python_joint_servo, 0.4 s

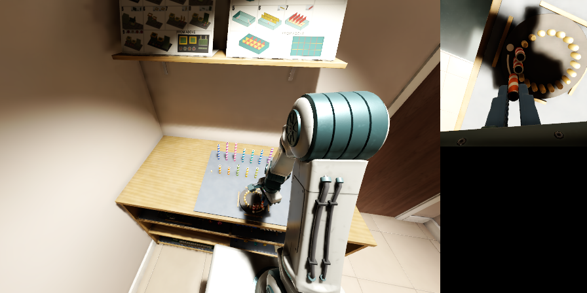R joints -21 19 -17 139 14 23 53, 387 31 897, 1 0 -100, 87 48 0, 12. Torso joints 530. Base. Camera 6 167 1549, 73 15 -66, 20 -98 0
arm.servo_j([-0.371, 0.339, -0.305, 2.420, 0.248, 0.404, 0.919])
arm.gripper.move(0.012)
torso.move(0.530)
base.move(0.000, 0.000, 0.000)

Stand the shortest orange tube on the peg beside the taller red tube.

arm.servo_j([-0.388, 0.357, -0.298, 2.401, 0.255, 0.406, 0.938])
arm.gripper.move(0.009)
base.move(0.000, 0.000, -0.001)
